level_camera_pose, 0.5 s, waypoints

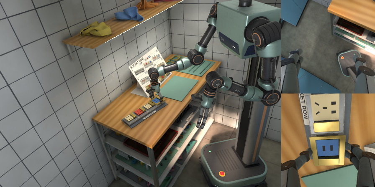R -20 966 1310, 0 100 0, -63 0 78, 79, tips 0 -48 145, 12 48 146, -12 48 147. L 208 795 870, -29 96 -4, 22 11 97, 126, tips 0 75 145, 12 -74 147, -12 -74 147. Base. Camera 1011, -9 56 82, 99 15 0
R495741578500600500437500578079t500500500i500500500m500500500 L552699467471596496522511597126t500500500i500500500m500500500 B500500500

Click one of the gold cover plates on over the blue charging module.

R495746578500600500437500578064t500552482i500457490m500456489
